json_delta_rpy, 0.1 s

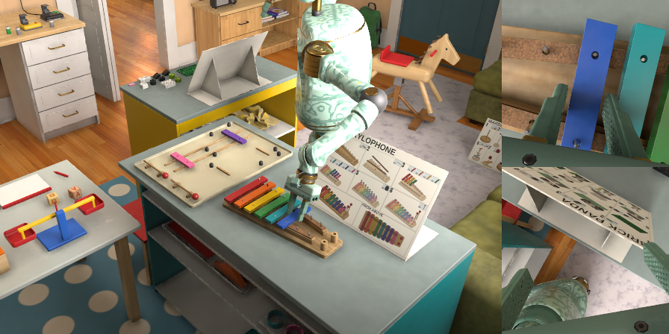R 327 -363 382, 41 -2 -91, -2 -100 1, 110. L 158 760 53, 22 26 -94, 76 -65 -1, 36. Base. Camera 196 2119 1127, 6 -83 -55, -100 -8 0

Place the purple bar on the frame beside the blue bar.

{"left": {"position": {"x": 0.3, "y": 0.8, "z": 11.9}}}
